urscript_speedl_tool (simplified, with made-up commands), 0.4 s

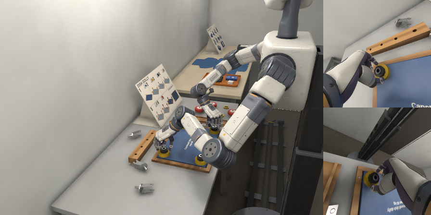R 262 791 1347, -1 100 -1, 72 0 -70, 28, tips 15 17 124, 15 77 125, 7 43 74, -10 41 66, -22 39 59. L -21 790 1152, 0 100 1, 100 0 -3, 28, tips 15 -17 124, 15 -77 125, 6 -43 74, -10 -40 66, -22 -40 59. Base. Camera 847, -2 44 90, 100 4 0

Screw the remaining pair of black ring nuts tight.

right: speedl(in_tool([0.000, 0.000, -0.001, 0.00, 0.00, -1.93]), a=5)
right: rq_move(180)
right: set_thumb([0.000, 0.000, 0.000])
right: set_index([0.000, 0.000, 0.000])
right: set_middle([0.000, 0.000, 0.000])
right: set_ring([0.000, 0.000, 0.000])
right: set_little([0.000, 0.000, 0.000])
left: speedl(in_tool([0.000, 0.002, 0.001, 0.00, 0.02, -1.70]), a=5)
left: rq_move(180)
left: set_thumb([0.000, 0.000, 0.000])
left: set_index([0.000, 0.000, 0.000])
left: set_middle([0.000, 0.000, 0.000])
left: set_ring([0.000, 0.000, 0.000])
left: set_little([0.000, 0.000, 0.000])
set_base([0.000, 0.000, 0.000])
